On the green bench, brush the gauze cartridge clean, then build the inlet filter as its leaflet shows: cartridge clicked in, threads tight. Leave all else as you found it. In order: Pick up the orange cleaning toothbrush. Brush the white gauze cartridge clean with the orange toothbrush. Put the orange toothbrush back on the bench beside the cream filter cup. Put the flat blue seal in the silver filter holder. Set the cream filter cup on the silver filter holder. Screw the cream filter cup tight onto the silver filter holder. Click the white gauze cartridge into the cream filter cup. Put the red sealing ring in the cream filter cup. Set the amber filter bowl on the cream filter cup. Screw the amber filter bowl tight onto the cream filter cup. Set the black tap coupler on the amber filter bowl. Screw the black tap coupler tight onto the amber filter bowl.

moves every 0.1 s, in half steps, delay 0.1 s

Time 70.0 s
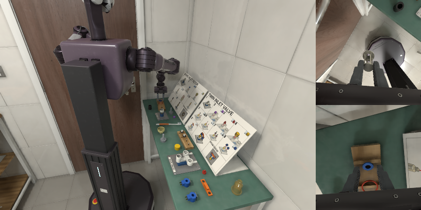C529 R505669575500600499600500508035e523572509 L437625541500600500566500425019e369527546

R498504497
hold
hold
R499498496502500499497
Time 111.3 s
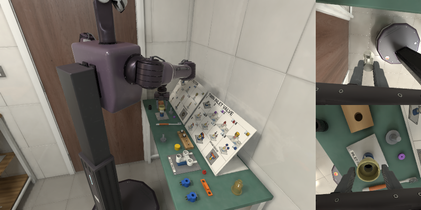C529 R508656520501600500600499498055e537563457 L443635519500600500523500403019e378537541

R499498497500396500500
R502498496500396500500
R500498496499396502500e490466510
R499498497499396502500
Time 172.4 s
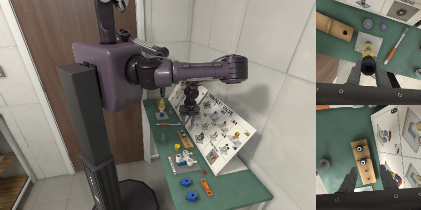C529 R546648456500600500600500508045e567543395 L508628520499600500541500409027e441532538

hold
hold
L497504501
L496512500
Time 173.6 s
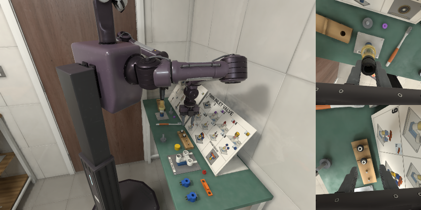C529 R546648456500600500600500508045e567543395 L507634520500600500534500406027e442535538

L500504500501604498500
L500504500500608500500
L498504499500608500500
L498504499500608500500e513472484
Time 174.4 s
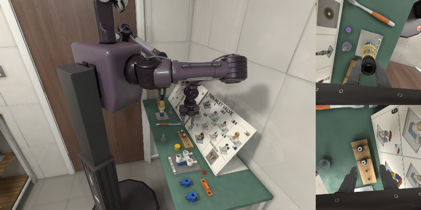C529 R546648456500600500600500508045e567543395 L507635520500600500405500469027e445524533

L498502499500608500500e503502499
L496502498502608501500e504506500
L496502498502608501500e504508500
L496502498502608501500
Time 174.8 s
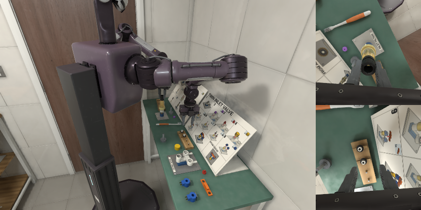C529 R546648456500600500600500508045e567543395 L508635520500600500413500549027e445523533

L496502498502608501500e506502497
L496502498502608501500e504506500
L496502498502608501500e505504498
L496502500503608499500e504506500
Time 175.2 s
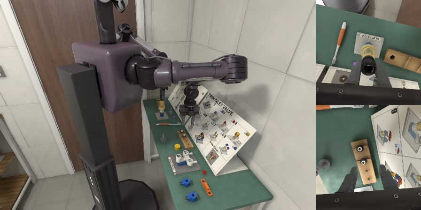C529 R546648456500600500600500508045e567543395 L508635520500600500476500597027e445523532

L496502500503608499500e505502498
L496502500503608499500e506502497
L496502500503610499500e505506498
L497502501503610499500e505504498
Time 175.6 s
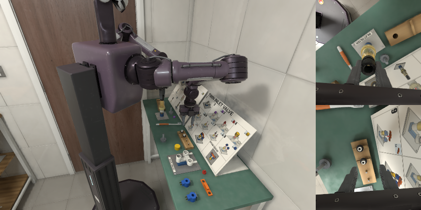C529 R546649456500600500600500508045e567543395 L508635520500600500555500584027e445523532

L497502501503608499500e505504498
L497502501503608499500
L497502501503608499500
L497502501503600499500
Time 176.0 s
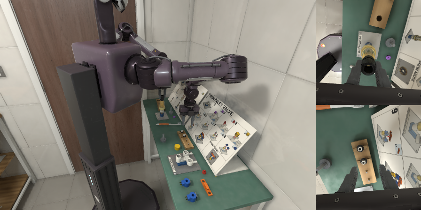C529 R546648456500600500600500508045e567543395 L507635520500600500599500516027e446522532

L497502501501562498500
L497502501501522498500
hold
hold
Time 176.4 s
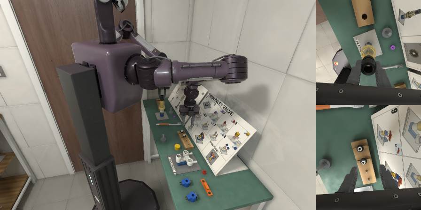C529 R546648456500600500600500508045e567543395 L507635520500600500598500478027e447519529

L497502501501500498515
L497502501501500498510
hold
hold
hold
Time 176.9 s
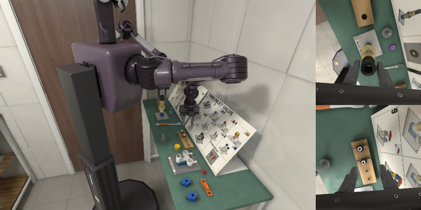C529 R546648456500600500600500508045e567543395 L507635520500600500598500478041e447519529

hold
L498496499
hold
L497496501500492500500
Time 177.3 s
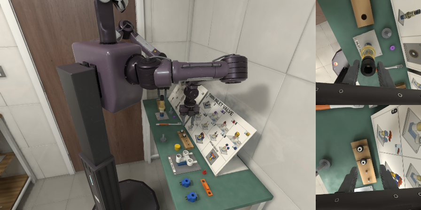C529 R546648456500600500600500508045e567543395 L508635520500600500598500478037e447519529

L497496501500478500500
L497496501500454500500
L497498501500424500500
L496498498501404498500
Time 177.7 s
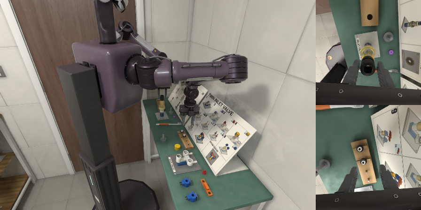C529 R546648456500600500600500508045e567543395 L508634520500600500600500505037e447520530

L496500498501398498500
L496500500498398499500
L496500500498400499500
L498498499500400500500
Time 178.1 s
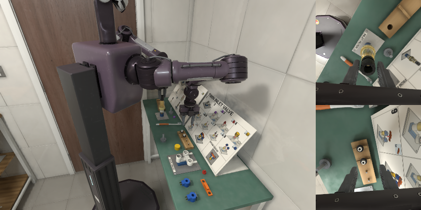C529 R546648456500600500600500508045e567543395 L508635520500600500568500574037e444527534

L498498499500398500500
L496500498500398500500
L496500500500398500500e499524506
L497498501501398498500
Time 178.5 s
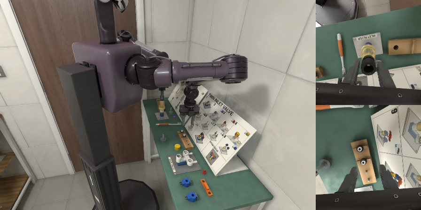C529 R546648456500600500600500508045e567543395 L508635520500600500496500600037e442533537

L498498499501400498500
L496500500500400500500
L496500500500398500500e503504499
L496500498500398500500
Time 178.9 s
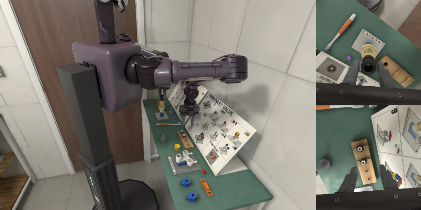C529 R546648456500600500600500508045e567543395 L508635520500600500427500568037e441539539

L498496499501398498500e504496497
L496498500498398499500e504496497
L496498500498400499500e504496497
L496500500500398500500
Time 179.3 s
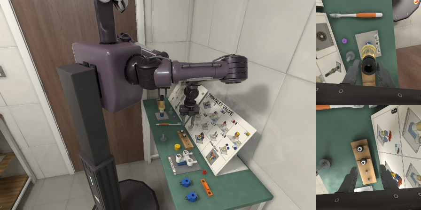C529 R546648456500600500600500508045e567543395 L508634520500600500400500496037e441538539

L498498499500398500500e503502499
L496500500500398500500e503502499
L496498498501400498500e504496497
L496500498500400500500e503502499
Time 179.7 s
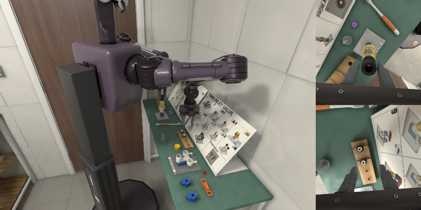C529 R546648456500600500600500508045e567543395 L508635520500600500432500427037e441538539

L497498501500398500500e506498497
L497500501500398500500e503500499
L496498498498398499500e503504499
L496498498499398497500e500502500
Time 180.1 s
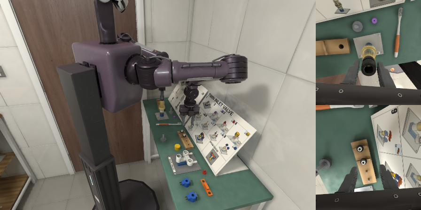C529 R546648456500600500600500508045e567543395 L508635520500600500503500400037e441538539

L496498500501398498500
L497500501500422500500
L497500501500464500500
L497498501500492500500
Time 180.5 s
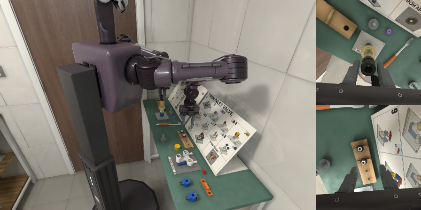C529 R546648456500600500600500508045e567543395 L508635520500600501562500422037e441540539

L496498498
L496498498500500500464
hold
hold
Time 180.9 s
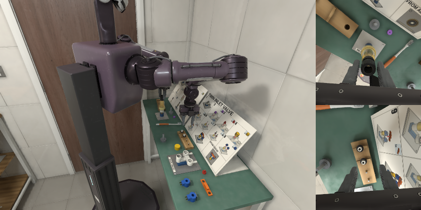C529 R546648456500600500600500508045e567543395 L508634520500600501563501423037e441540539

hold
hold
hold
L498500499500508500500
L498502499500522500500
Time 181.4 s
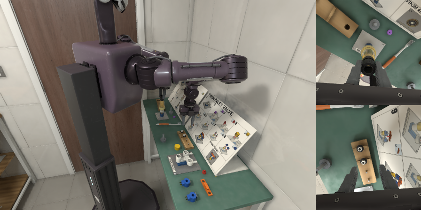C529 R546648456500600500600500508045e567543395 L508634520500600501563500423027e441540539

L498502499500548500500e507486495
L497502501500580500500
L496502500500600500500
L496502500500604500500e510474490
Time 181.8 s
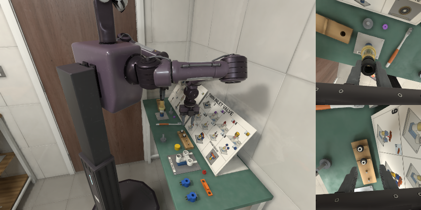C529 R546648456500600500600500508045e567543395 L508634520500600500531500405027e441537539

L497502501500606500500
L497502501502606501500
L497502501502606501500e515474485
L497502501500606500500
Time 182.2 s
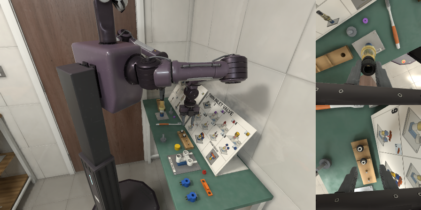C529 R546648456500600500600500508045e567543395 L508635520500600500453500412027e443532537

L497502501502606501500
L497502501502606501500e515470481
L497502501502606501500
L499502502502606501500e510490490
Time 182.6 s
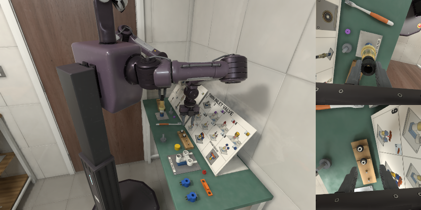C529 R546648456500600500600500508045e567543395 L508635520500600500404500473027e445525533

L499502502502606501500e504506500
L499502502502606501500e504510502
L499502502502606501500
L499500502503606499500e504500497
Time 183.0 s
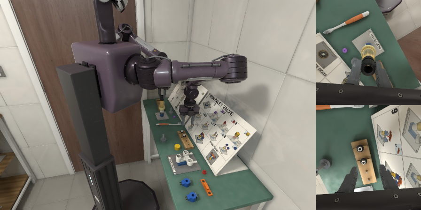C529 R546648456500600500600500508045e567543395 L507635520500600500415500552027e445524533

L499500502503606499500e502504501
L499500502502606501500e505504498
L500500500501606498500e506502497
L500500500501606498500e506500497
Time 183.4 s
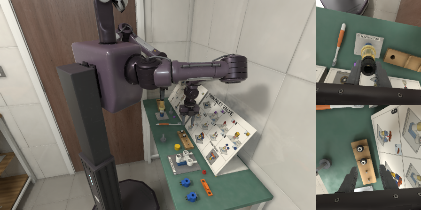C529 R546648456500600500600500508045e567543395 L507635520500600500479500598027e445524532

L500500500503606499500e505504498
L500500500501606498500e502508501
L500500500501606498500e505506498
L500500500503606499500e504506500
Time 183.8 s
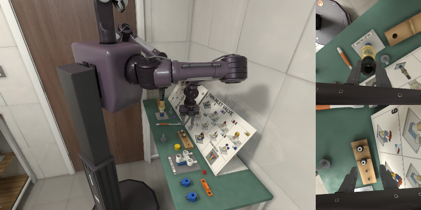C529 R546648456500600500600500508045e567543395 L507635520500600500557500582027e445523532

L500500500501604498500
L500500500500604500500
L499500497503606499500
L499500497501606498500
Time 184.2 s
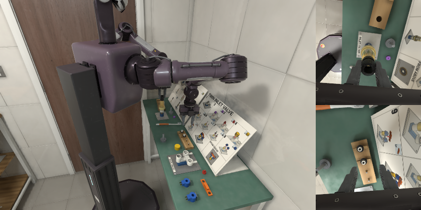C529 R546648456500600500600500508045e567543395 L507635520500600500599500516027e446521531

L498500499500582500500
L498500499500538500500
hold
hold
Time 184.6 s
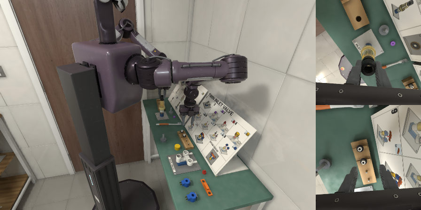C529 R546648456500600500600500508045e567543395 L508635520500600500592500460027e448517527

L498500499500500500515
L498500499500500500510
hold
hold
hold
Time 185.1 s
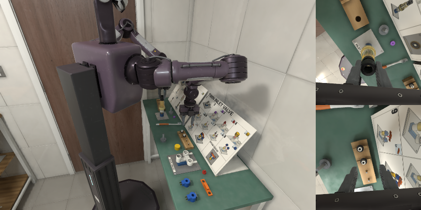C529 R546648456500600500600500508045e567543395 L508635520500600500591500460036e448517527

hold
L496498500500498500500
L496498500501486498500
L496498500501468498500
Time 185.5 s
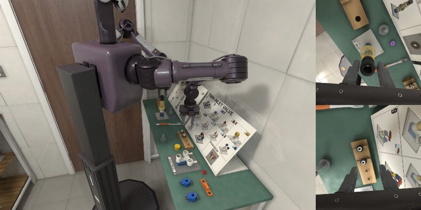C529 R546648456500600500600500508045e567543395 L508635520500600500592500460037e448517527

L496498500500436500500
L497500501500408500500
L498500499498398499500
L498498499498396499500
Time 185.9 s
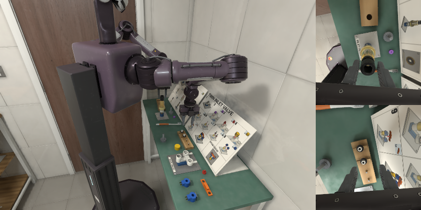C529 R546648456500600500600500508045e567543395 L508635520500600501600500505037e447521530

L496498500500396500500
L496500500500396500500
L496500500501394498500
L496500498501394498500
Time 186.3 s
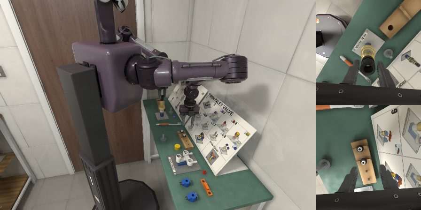C529 R546648456500600500600500508045e567543395 L508635520500600500565500576037e444528535

L496498498500396500500
L498498499500396500500
L497500501500396500500e496524507
L497500501498396499500
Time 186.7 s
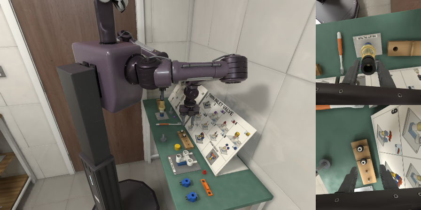C529 R546648456500600500600500508045e567543395 L508635520500600501490500600037e442535538

L498498499501396498500
L496498498500394500500e505508498
L496500500500394500500
L496498500501396498500e504496497
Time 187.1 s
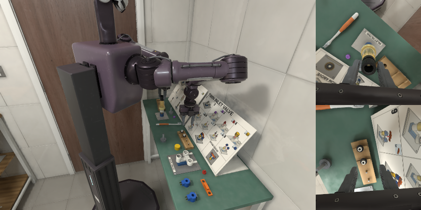C529 R546648456500600500600500508045e567543395 L508635520500600500421500562037e441538539

L496500500500396500500
L498498499500396500500e506496497
L496500498498394499500e500500500
L498498499501394498500e504494497
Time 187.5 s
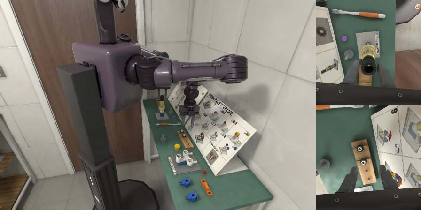C529 R546648456500600500600500508045e567543395 L508635520500600500401500486037e441538539

L496500500500396500500
L496498500500396500500e503500499
L496500500498394499500e500500500
L498498499501396498500e504496497
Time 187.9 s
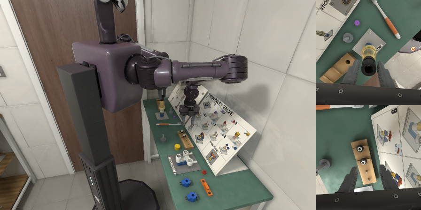C529 R546648456500600500600500508045e567543395 L508635520500600500442500419037e441538539

L496498498500396500500e503504499
L496498498498394499500e506500497
L496500500498394499500
L497498501500404500500e498514504
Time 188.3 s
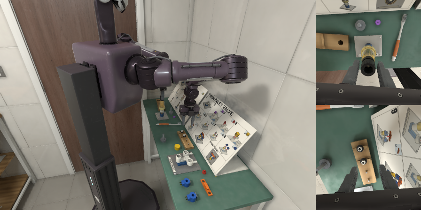C529 R546648456500600500600500508045e567543395 L508635520500600500519500402037e441538539

L496500500500440500500
L498498499
hold
L496498500500500500463
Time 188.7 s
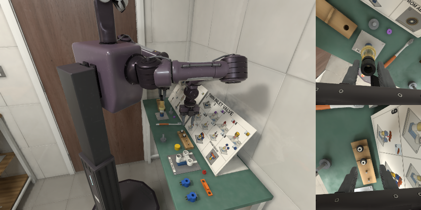C529 R546648456500600500600500508045e567543395 L508635520500600500561500421037e441540539

hold
hold
hold
hold
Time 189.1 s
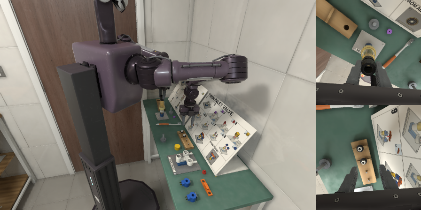C529 R546648456500600500600500508045e567543395 L508635520500600500561500421027e441540539

hold
L498500499500502500500
L498500499500514500500
L497502501501534498500
L497502501500564500500
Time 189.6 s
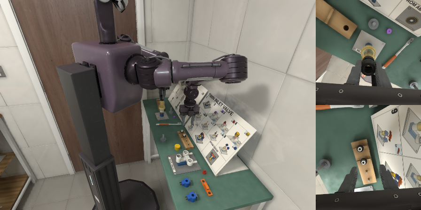C529 R546648456500600500600500508045e567543395 L508635520500600500558500418027e441540539

L497502501500592500500e509476491
L497502501500604500500
L497502501500606500500
L497502501500606500500e511472488
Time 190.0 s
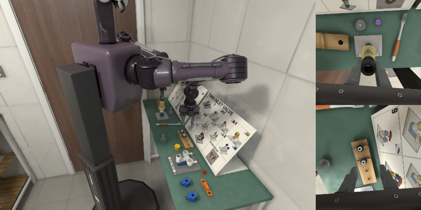C529 R546648456500600500600500508045e567543395 L508635520500600500499500400027e442535538

L497502501502606501500
L497502501502606501500
L497502501502606501500
L497502501502606501500e514472482
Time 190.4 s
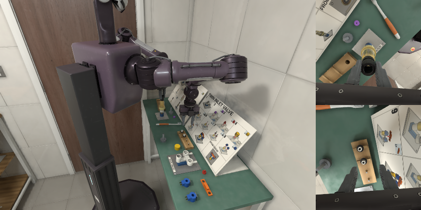C529 R546648456500600500600500508045e567543395 L508635520500600500427500432027e444529535

L497502501502606501500
L497502501502606501500e510488490
L499502502502608501500e505502498
L499502502502608501500
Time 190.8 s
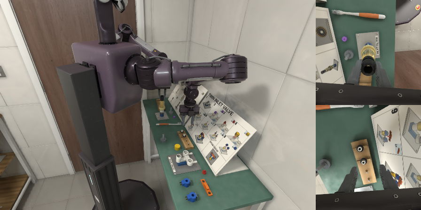C529 R546648456500600500600500508045e567543395 L507635520500600500400500506027e445524533

L499500502503606499500e504500497
L499500502503606499500e503504499
L499500502502606501500e506502497
L499500502502606501500e505504498
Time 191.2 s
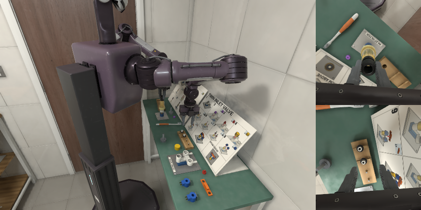C529 R546648456500600500600500508045e567543395 L507635520500600500436500577027e445524533

L499500502503606499500e505504498
L500500500501606498500e505504498
L500500500502606501500e505504498
L500500500503606499500e506502497
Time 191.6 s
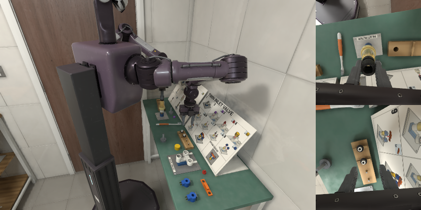C529 R546648456500600500600500508045e567543395 L507635520500600500512500599027e445524533

L500500500501606498500e503502499
L500500500501606498500e504500497
L500500500501606498500e504500497
L500500500500606500500
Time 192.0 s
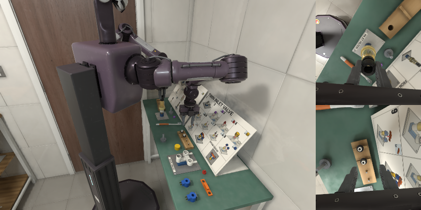C529 R546648456500600500600500508045e567543395 L507635520500600500580500560027e446523532

L500500500500606500500
L498500499501606498500
L498500499501598498500
L498500499500560500500
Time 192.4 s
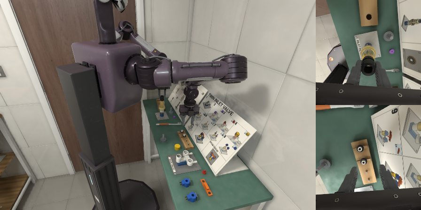C529 R546648456500600500600500508045e567543395 L507635520500600500599500483027e447519529

L498500499500520500500
hold
hold
L498500499501500498514
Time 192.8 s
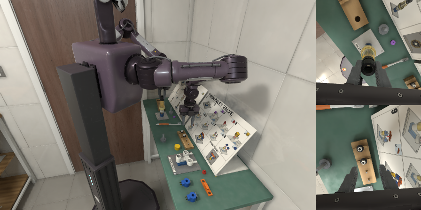C529 R546648456500600500600500508045e567543395 L507635520500600500590500457027e448517527

L498500499501500498510
hold
hold
hold
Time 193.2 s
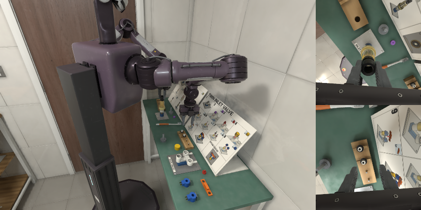C529 R546648456500600500600500508045e567543395 L507635520500600500590500457027e448517527

hold
L496498500500498500500
L496498500500486500500
L496498500500466500500
